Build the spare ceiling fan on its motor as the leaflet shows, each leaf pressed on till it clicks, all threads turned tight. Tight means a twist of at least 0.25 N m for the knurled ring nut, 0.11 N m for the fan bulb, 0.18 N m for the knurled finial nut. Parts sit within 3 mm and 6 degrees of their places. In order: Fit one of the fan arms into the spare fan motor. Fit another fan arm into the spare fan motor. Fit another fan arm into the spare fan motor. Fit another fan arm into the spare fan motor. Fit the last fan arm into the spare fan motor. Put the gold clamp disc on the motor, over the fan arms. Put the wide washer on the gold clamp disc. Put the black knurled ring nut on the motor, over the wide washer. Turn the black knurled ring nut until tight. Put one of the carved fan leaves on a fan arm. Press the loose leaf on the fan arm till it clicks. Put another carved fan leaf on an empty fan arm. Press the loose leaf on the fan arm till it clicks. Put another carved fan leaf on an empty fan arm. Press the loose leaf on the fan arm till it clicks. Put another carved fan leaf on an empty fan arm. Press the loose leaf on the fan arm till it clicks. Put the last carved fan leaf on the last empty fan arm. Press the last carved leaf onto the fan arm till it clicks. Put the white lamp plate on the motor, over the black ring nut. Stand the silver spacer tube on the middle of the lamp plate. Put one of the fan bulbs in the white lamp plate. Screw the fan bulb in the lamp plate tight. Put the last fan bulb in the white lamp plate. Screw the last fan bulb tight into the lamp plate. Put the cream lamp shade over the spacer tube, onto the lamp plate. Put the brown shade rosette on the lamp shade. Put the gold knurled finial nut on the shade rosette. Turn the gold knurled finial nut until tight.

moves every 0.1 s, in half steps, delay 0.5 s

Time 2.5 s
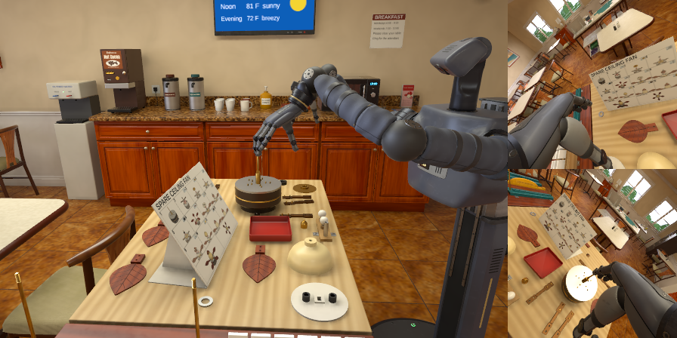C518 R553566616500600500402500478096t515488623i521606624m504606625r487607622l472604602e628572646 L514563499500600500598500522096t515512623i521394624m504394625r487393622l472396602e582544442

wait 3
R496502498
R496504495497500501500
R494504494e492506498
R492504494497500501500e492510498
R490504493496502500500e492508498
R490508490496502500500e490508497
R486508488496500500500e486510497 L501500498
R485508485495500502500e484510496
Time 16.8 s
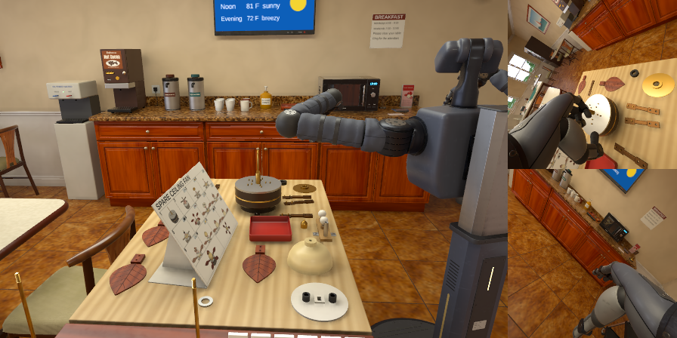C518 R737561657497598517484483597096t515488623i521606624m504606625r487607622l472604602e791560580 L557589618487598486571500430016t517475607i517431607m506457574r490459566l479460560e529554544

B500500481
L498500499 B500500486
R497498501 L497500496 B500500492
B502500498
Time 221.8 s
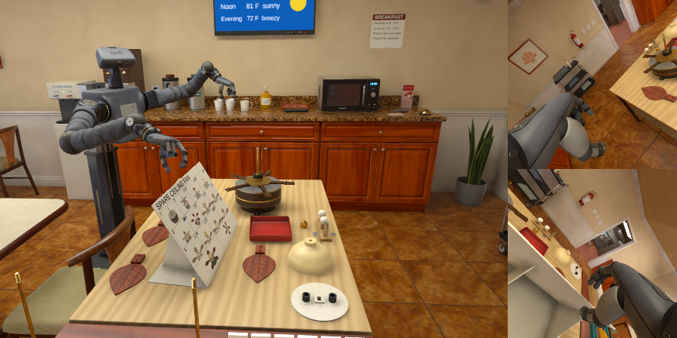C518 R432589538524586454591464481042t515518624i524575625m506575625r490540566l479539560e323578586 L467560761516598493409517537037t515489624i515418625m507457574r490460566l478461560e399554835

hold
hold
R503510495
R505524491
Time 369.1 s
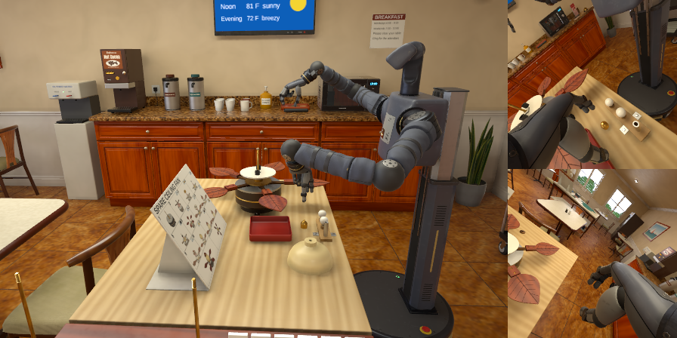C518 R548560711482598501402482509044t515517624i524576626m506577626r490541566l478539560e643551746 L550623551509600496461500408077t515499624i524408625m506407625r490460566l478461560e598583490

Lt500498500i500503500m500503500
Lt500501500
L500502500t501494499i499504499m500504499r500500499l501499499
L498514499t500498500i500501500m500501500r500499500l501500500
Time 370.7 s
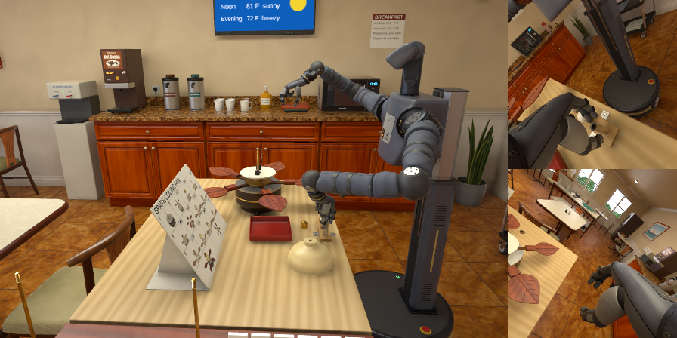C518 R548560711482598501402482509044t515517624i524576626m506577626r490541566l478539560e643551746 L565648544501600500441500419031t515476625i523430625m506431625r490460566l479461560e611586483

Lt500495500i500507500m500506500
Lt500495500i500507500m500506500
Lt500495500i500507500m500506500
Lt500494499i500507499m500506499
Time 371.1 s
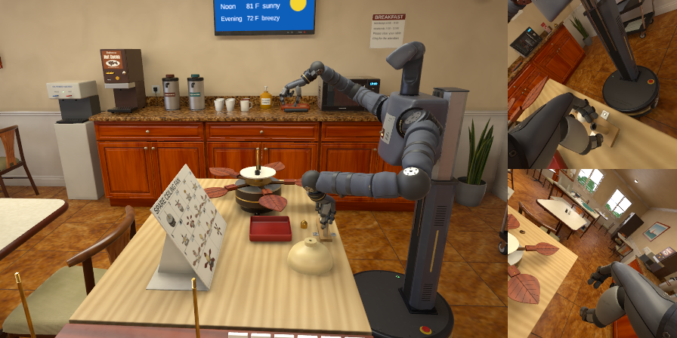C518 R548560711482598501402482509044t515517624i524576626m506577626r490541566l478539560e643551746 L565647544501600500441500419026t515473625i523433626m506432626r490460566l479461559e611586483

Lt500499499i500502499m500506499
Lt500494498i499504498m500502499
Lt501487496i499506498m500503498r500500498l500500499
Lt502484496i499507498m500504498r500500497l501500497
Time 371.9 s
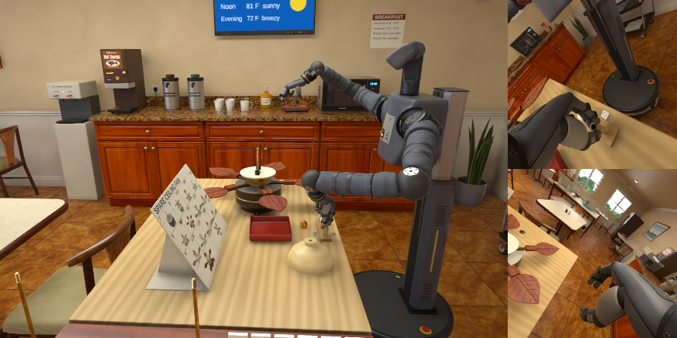C518 R548560711482598501402482509044t515517624i524576626m506577626r490541566l478539560e643551746 L565647544501600500441500419008t515467625i524444625m506443625r490460566l479461559e611586483

Lr500500497l500500498
hold
L500484500500498500500t503487496r500499497l500499498
L500454500
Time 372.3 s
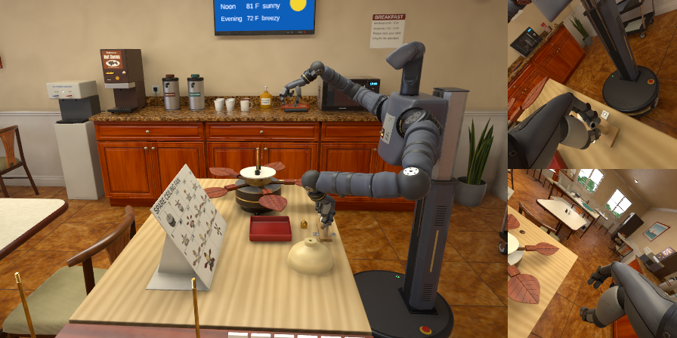C518 R548560711482598501402482509044t515517624i524576626m506577626r490541566l478539560e643551746 L565647544501600500441500419006t515464624i525444626m506442625r490460562l479460556e611586483

L500422500500490500500
L500398500500478500500r499499499l500499499
L501384498500470500500
L500380500500468500500r499499499l500499499
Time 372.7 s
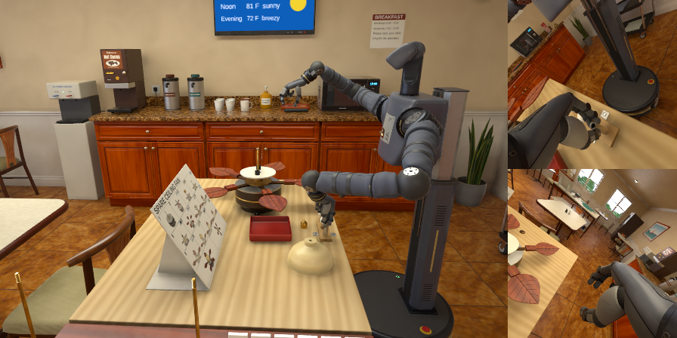C518 R548560711482598501402482509044t515517624i524576626m506577626r490541566l478539560e643551746 L565647544501600500441500419006t515465624i525444626m506443625r491460559l479460553e611586483

L498382504500468500500t503485495i497509497m499506497r500498499
L494384508501468498500t503483494i497510496m499507497
L487384516501468498500t503482494e492468498
L479388527500468500500i498511496e473476508
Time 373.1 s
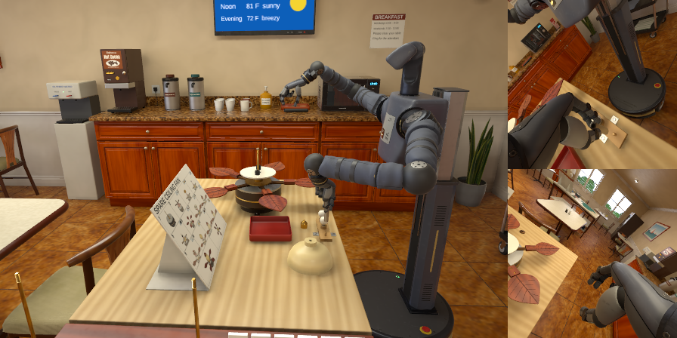C518 R548560711482598501402482509044t515517624i524576626m506577626r490541566l478539560e643551746 L565629544500600500451500413006t515465625i525444626m506443625r490459557l478459552e613581480

L467398541500468500500
L453412559500468500500
L441434573500468500500
L434458585500468500500
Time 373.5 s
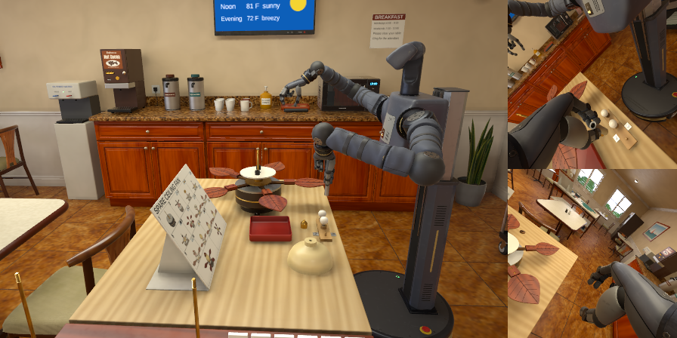C518 R548560711482598501402482509044t515517624i524576626m506577626r490541566l478539560e643551746 L564603545501600500473500404006t515464624i524444626m506443625r490457556l478458551e616573477

L430478589500466500500
L428492593502466501500
L425500594502468501500e435490567
L425502594499468502500e441486568
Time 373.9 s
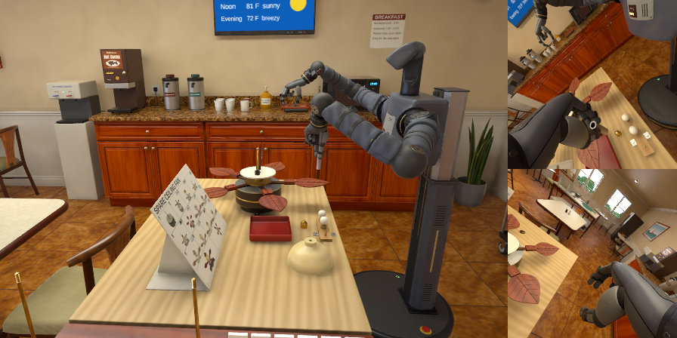C518 R548560711482598501402482509044t515517624i524576626m506577626r490541566l478539560e643551746 L556582555500600500497500400005t515464624i525444626m506443625r490457556l478458551e605569482

L425502594499468502500e445486573
L425502594501468503500e450486577
L425502594501468503500e454484582
L425504594501466503500i496512495e457482588
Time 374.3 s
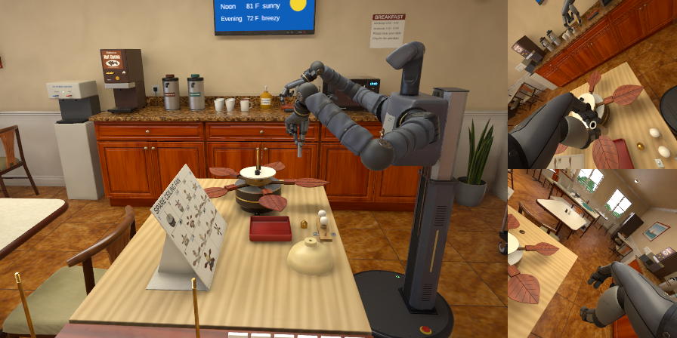C518 R548560711482598501402482509044t515517624i524576626m506577626r490541566l478539560e643551746 L541578575501600501521500402005t515464624i525444626m506443625r490457556l478458551e588568496

Re500504500 L425504594499466502500e463480596
L423504593499468502500e468474603
Re500502500 L434506581501472503500
L454510557501480503500
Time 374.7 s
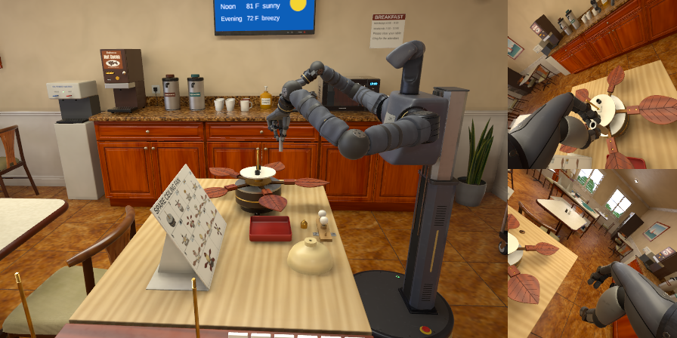C518 R548560711482598501402482509044t515517624i524576626m506577626r490541566l478539560e643550746 L525577595501600500544500410005t515464624i525444626m506443625r490457556l478458551e575564512

L472512531501488503500
L487506511
hold
L501502498499500502500
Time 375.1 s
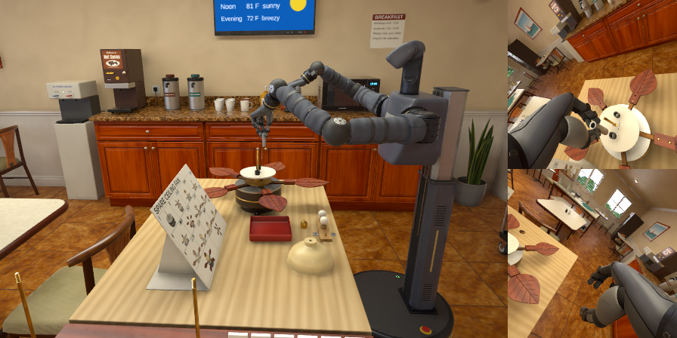C518 R548560711482598501402482509044t515517624i524576626m506577626r490541566l478539560e644550746 L509578616501600500564499423006t515464624i524444626m505443625r490457556l478458551e567559534

hold
hold
L503512499506500501500
L505522496510500503500
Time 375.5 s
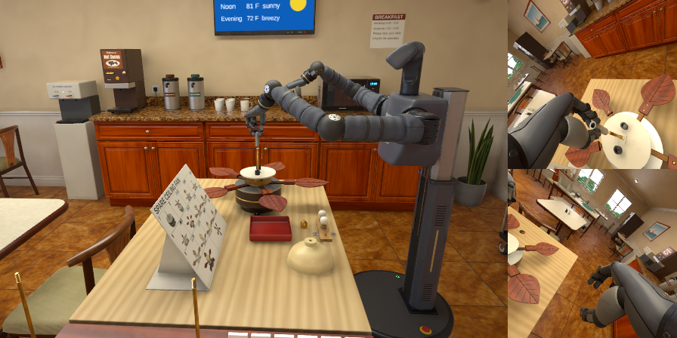C518 R548560711482598501402482509044t515517624i524576626m506577626r490541566l478539560e643551746 L504579622500600501570500428006t515464624i524444626m505443625r490457556l478458551e565558544

L503518495506500501500
hold
hold
hold
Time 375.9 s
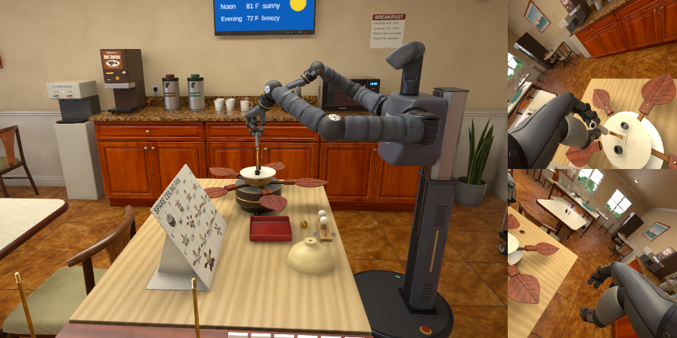C518 R548560711482598501402482509044t515517624i524576626m506577626r490541566l478539560e643551746 L504580622500600501570501428006t515464624i524444626m505443625r490457556l478458551e565558544

hold
L501502498
L501506498
L501508498
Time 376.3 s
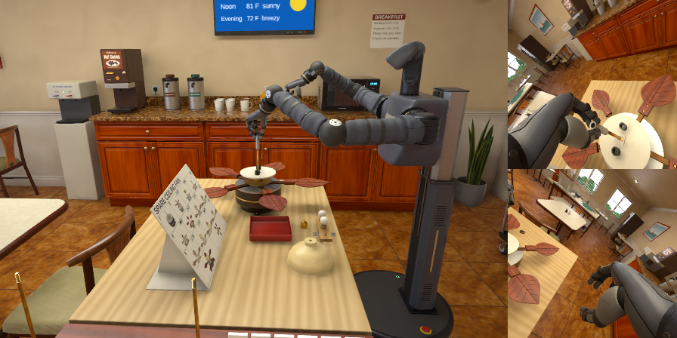C518 R548560711482598501402482509044t515517624i524576626m506577626r490541566l478539560e643551746 L504583621499600505570504428006t515464624i524444626m505443625r490457556l478458551e565562541

L502510501
L502512501502500501500
L501510498
hold
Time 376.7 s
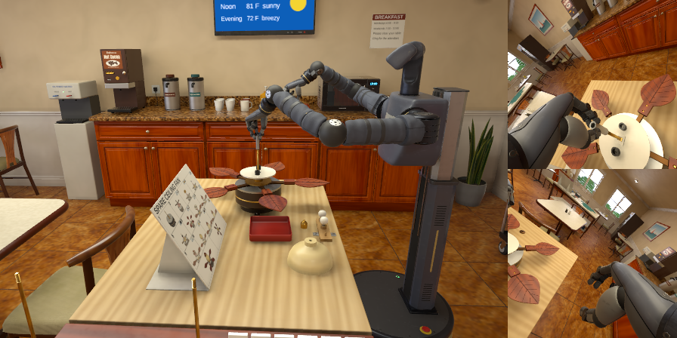C518 R548560711482598501402482509044t515517624i524576626m506577626r490541566l478539560e643551746 L504583622499600505570504428006t515464624i524444626m505443625r490457556l478458551e565562541

hold
hold
L500516500
L500534500
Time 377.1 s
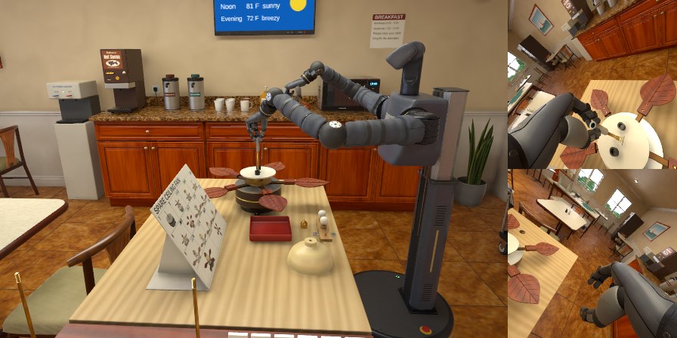C518 R548560711482598501402482509044t515517624i524576626m506577626r490541566l478539560e643551746 L504585622499600505570505428006t515464624i524444626m505443625r490457556l478458551e565563540

L500548500e502518492
L500556500
L500562500
L500560500
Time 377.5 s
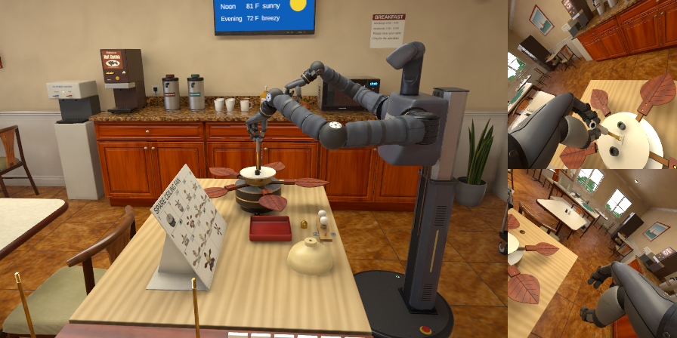C518 R548560711482598501402482509044t515517624i524576626m506577626r490541566l478539560e643551746 L504586622499600506570505428006t515464624i524444626m505443625r490457556l478458551e566564539

L501548498
L501534498
L501518498
hold
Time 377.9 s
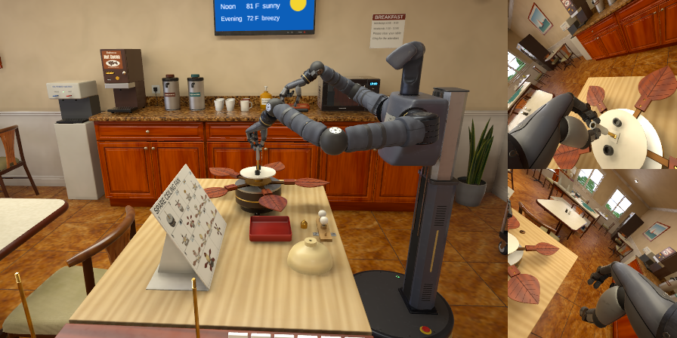C518 R548560711482598501402482509044t515517624i524576626m506577626r490541566l478539560e643551746 L504597622499600505570505428006t515464624i524444626m505443625r490457556l478458551e566568538

L500500500
hold
hold
L500504500
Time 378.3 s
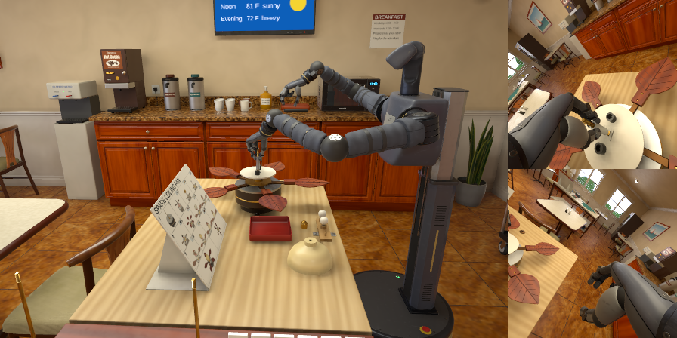C518 R548560711482598501402482509044t515517624i524576626m506577626r490541566l478539560e643551746 L504606622499600505570505428006t515464624i524444626m505443625r490457556l478458551e567574537

L500508500
L500508500498500499500
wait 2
L500500500
Rt500496501i499505501m500494497
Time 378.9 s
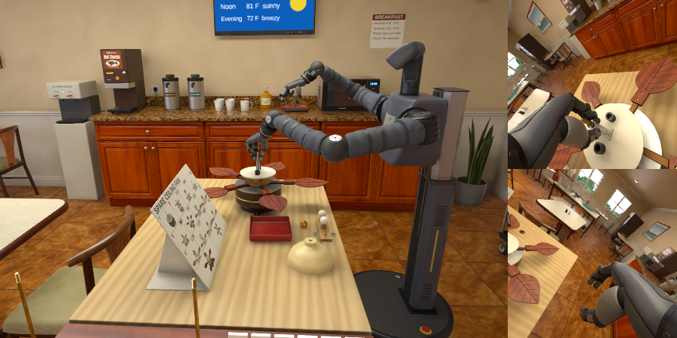C518 R548560711482598501402482509044t515517624i524576626m506577626r490541566l478539560e643551746 L504607622499600506570505428006t515464624i524444626m505443625r490457556l478458551e567575537

Rt499487501i496515501m499481486
Rt500478500i494522500m499471468
Rt500476498i494521498m500477461
Ri495513497m501488470
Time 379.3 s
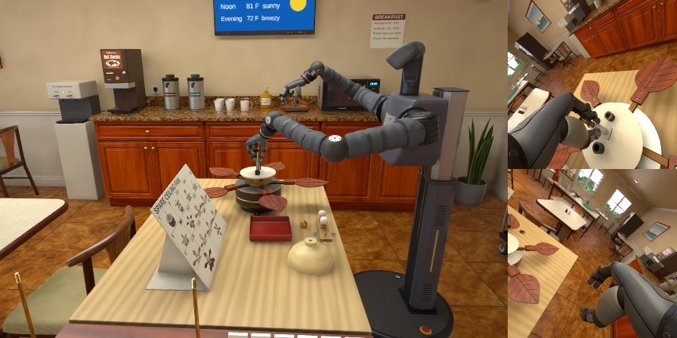C518 R548560711482598501402482509044t515517624i524576626m506577626r490541566l478539560e643551746 L504608622499600505570504428006t515464624i524444626m505443625r490457556l478458551e567575537

hold
Rm500498493
Rm500500495
R501502494500498500500t500509501i500495501 Lt502488496i498509497m500504498
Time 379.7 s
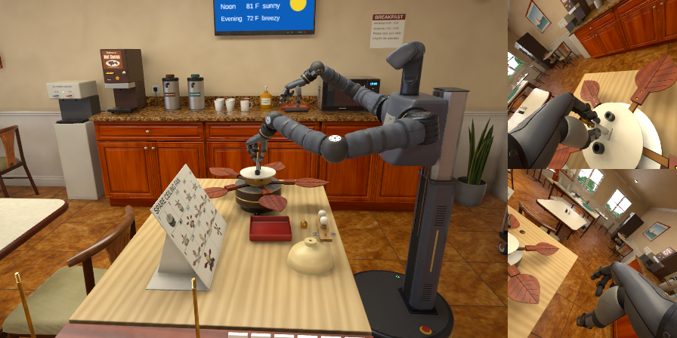C518 R548560711482598501402482509059t515500625i519597627m505550600r490541566l478539560e643551746 L504608622499600505570504428006t515464624i524444626m505443625r490457556l478458551e567575538

R504516471500494500500t500516501i500488501 Lt500496499i500503499m500501499
R508532443499488497500t500514501i500487501 L500498500t500501500i500499500m500499500
R512548418500482496500t500512500i500487500 Lt500502500i500498500m500498500
R513556403500480496500t500512500i500487500 L500490500t500503500i499497500m500497500
